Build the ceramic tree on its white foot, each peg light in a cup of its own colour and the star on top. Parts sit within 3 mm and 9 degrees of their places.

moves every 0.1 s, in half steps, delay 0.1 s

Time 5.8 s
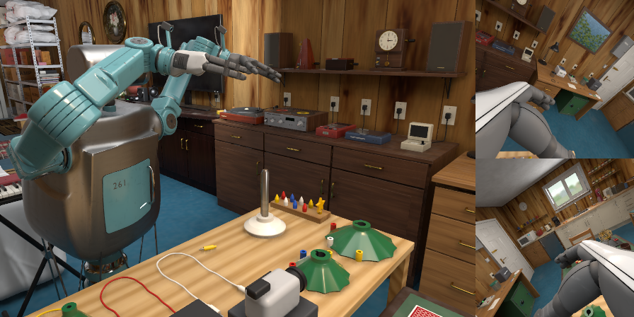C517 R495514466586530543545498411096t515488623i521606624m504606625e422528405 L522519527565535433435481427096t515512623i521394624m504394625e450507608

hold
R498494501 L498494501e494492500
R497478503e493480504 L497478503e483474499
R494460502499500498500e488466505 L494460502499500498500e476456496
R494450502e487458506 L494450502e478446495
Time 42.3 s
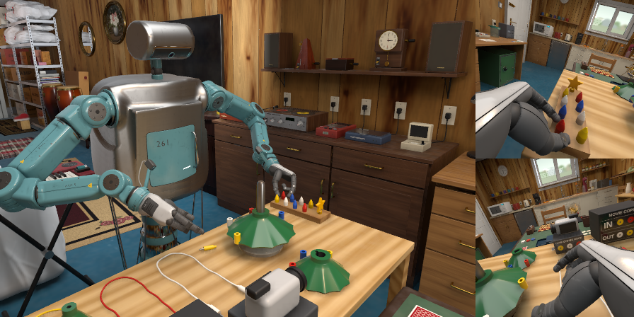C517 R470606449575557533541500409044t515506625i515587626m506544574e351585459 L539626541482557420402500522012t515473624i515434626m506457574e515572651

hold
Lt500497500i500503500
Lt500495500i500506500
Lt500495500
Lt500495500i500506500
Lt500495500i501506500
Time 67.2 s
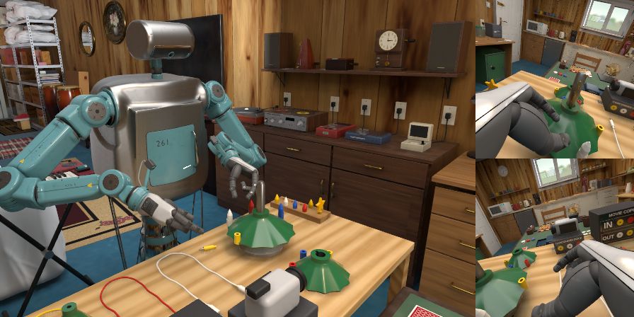C517 R470606449575557533541500409044t515506625i515587626m506544574e351585459 L503602489483559421402497519013t515473624i515433625m506457574e514605591

L586504563502490499500
L584516562503490498500
L583524563503490498500
L583530563502490499500e516452588
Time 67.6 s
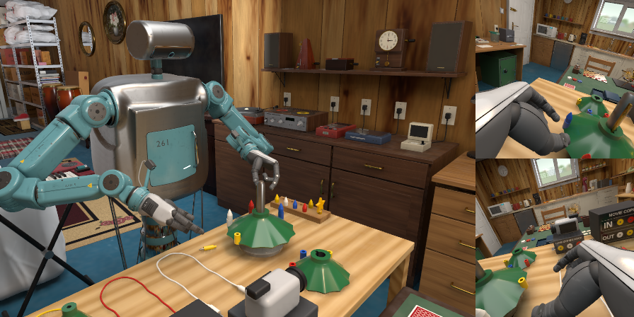C517 R470606449575557533541500409044t515506625i515587626m506544574e351585459 L521602503489561422401498512013t515473624i515433625m506457574e522599609

L583534560502490499500e516448581
L583534560503490498500e510448570
L580534560504490499500e506450564
L579534561503490500500e501452554
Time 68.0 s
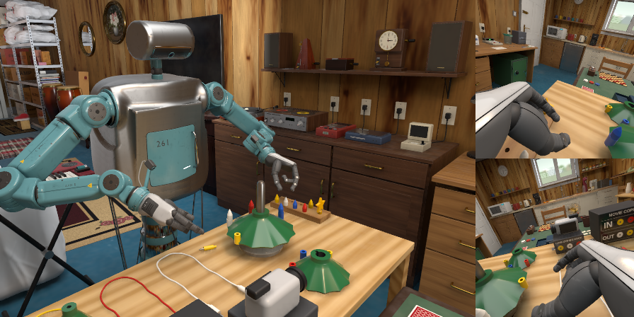C517 R470606449575557533541500409044t515506625i515587626m506544574e351585459 L539609516495563422400499505013t515473624i515433625m506457574e525588626

L575532556502490499500e501458544
L565528549503492498500e501464532
L547520535503494498500e502476519
L529512521502496499500
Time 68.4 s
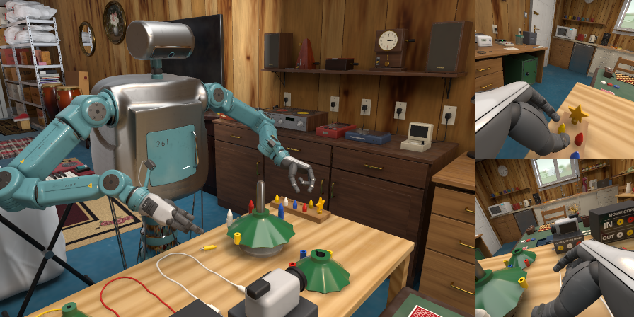C517 R470606449575557533541500409044t515506625i515587626m506544574e351585459 L555616528501564423400499499013t515473624i515433625m506457574e525578636

L514508509
hold
L500500500
hold
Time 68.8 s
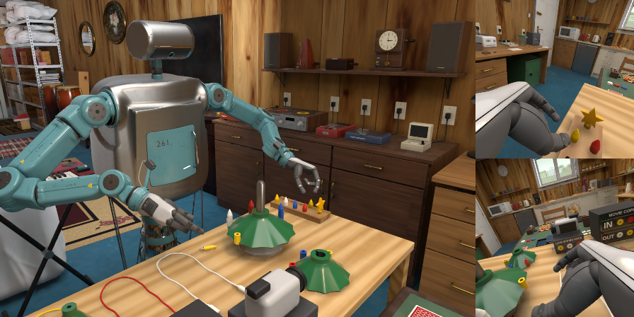C517 R470606449575557533541500409044t515506625i515587626m506544574e351585459 L560618531502565424400500497013t515473624i515433625m506457574e525577638

L499500498
L498508491
L500514483
L501522474
L501526469
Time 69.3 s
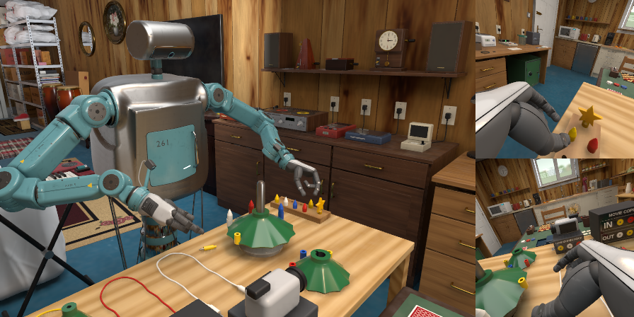C517 R470606449575557533541500409044t515506625i515587626m506544574e351585459 L559619529502565424400500497013t515473624i515433625m506457574e525579636

L503524470
L500520477
L500514483499498498500
L500512487
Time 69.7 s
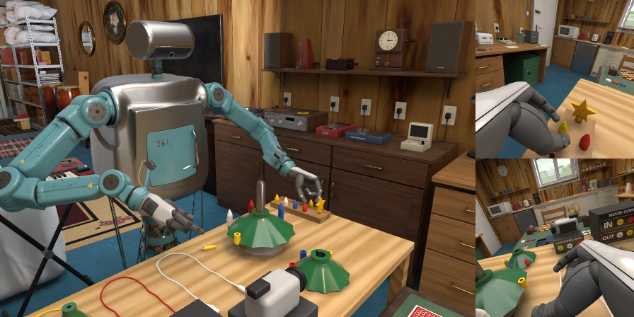C517 R470606449575557533541500409044t515506625i515587626m506544574e351585459 L560624523502565424400500497013t515473624i515433625m506457574e524586630

L500506493
L500502497
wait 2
Lt500497500i500501500
Lt500495500i500504500
hold
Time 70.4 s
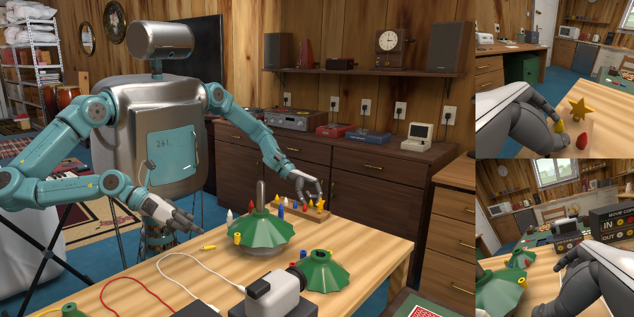C517 R470606449575557533541500409044t515506625i515587626m506544574e351585459 L560626521503564423400500496012t515472624i515433625m506457574e523589628

Lt500496500i500504500
Lt500496500i500504500
Lt500496500i500504500
Lt500498500i500504500
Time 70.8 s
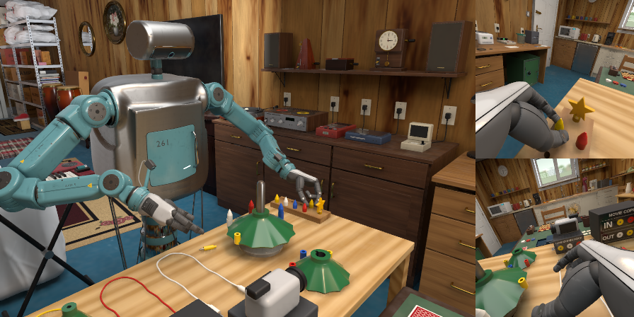C517 R470606449575557533541500409044t515506625i515587626m506544574e351585459 L560626521503564423400500496006t515468624i516437625m506457574e523589628

Lt500497499i500502499
Lt500492497i501507497m500500498
Lt501487496i502511496m500500497
L500498500i502511496
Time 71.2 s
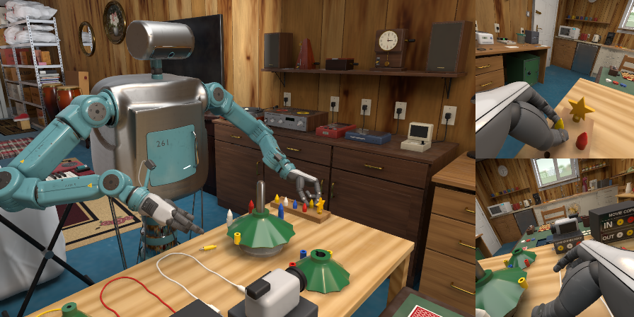C517 R470606449575557533541500409044t515506625i515587626m506544574e351585459 L560626521503564423400500496003t515466624i516439625m506457574e523589628

L500484500t501488496m500500497
L500468500m500500497
L492452493500506500500m500500497e521472504
L482440486500514500500m500500497
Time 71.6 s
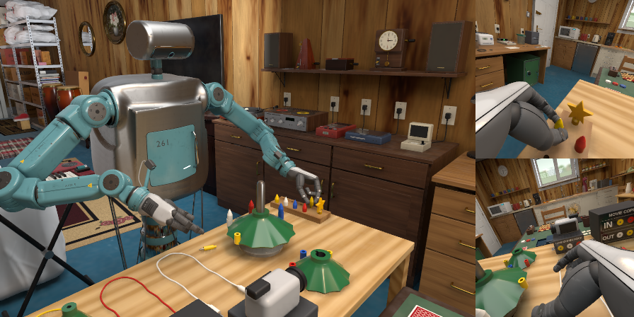C517 R470606449575557533541500409044t515506625i515587626m506544574e351585459 L560624521503564424400500496002t515465624i516440625m507457570e524587629

L468440474500526500500
L456446465500534500500m500500497
L451450462500538500500
L450450460500540500500m500500497
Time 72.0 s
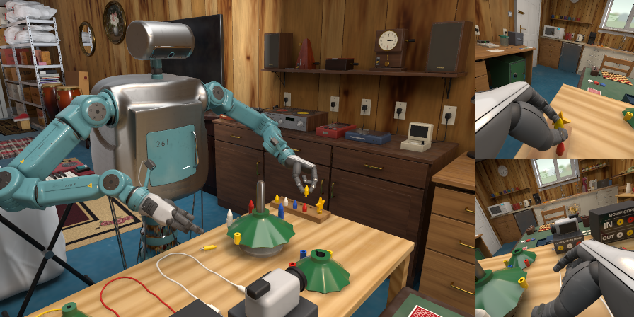C517 R470606449575557533541500409044t515506625i515587626m506544574e351585459 L554612517493564424400501510002t515465624i516440625m507456567e529580628

L450450460498540501500
L449450459498538501500
L446450455500538500500m500499498
L438448452500538500500e526482455
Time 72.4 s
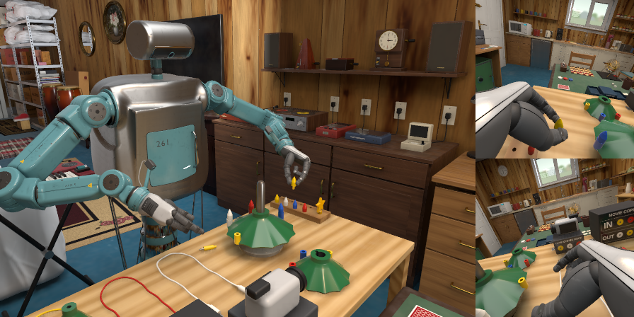C517 R470606449575557533541500409044t515506625i515587626m506544574e351585459 L541600507469564430409501541002t515465624i516440625m507456564e534575624

L430452448500534500500e523490445
L422456446500528500500
L415464444501518502500
L410474445
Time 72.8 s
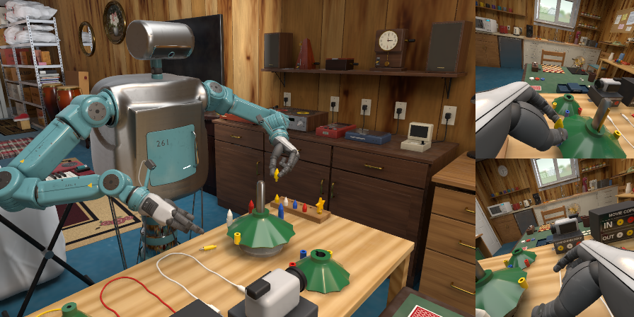C517 R470606449575557533541500409044t515506625i515587626m506544574e351585459 L525589497453565440421501562002t515465624i516440625m507455562e539574612

L408488445500494500500
L406498446498484501500
L412506441498474501500e457552384
L423514438500466500500e444546380
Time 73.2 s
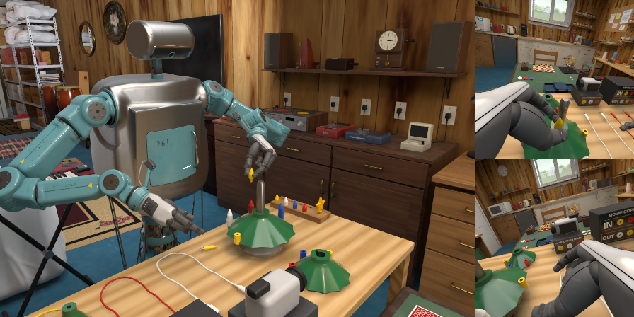C517 R470606449575557533540500409044t515506625i515587626m506544574e351585459 L506586485454564439420500560002t515465624i516440625m507455562e536583592

L442520436499464498500e434540390
L461526439500462500500e431532406
L485532441500460500500e436522423
L502534443500460500500
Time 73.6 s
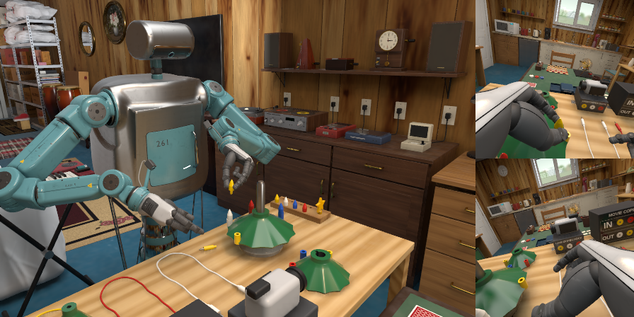C517 R470606449575557533540500409044t515506625i515587626m506544574e351585459 L493590471471564429407500538002t515465624i516440625m507455562e522592568

L509536446500462500500
L513538448500464500500
L513542455499468498500
L511544464499476498500
